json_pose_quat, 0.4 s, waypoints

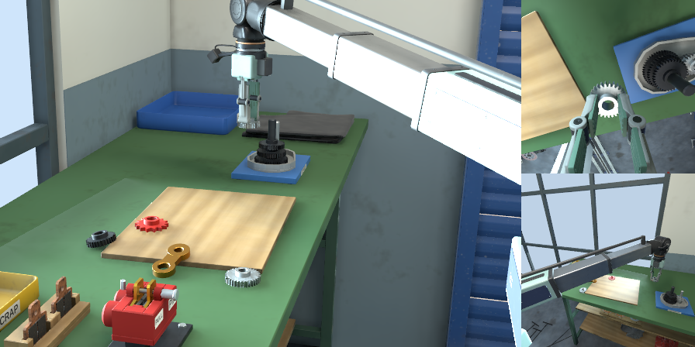R 666 -624 980, 0 0 -100, -29 -96 0, 24. Base. Camera 283 982 1350, 21 -93 -29, -97 -22 2
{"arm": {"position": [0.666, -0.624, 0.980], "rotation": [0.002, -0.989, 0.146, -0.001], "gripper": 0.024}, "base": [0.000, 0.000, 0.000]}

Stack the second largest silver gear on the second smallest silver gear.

{"arm": {"position": [0.636, -0.784, 0.983], "rotation": [0.000, -0.988, 0.156, 0.000], "gripper": 0.014}}
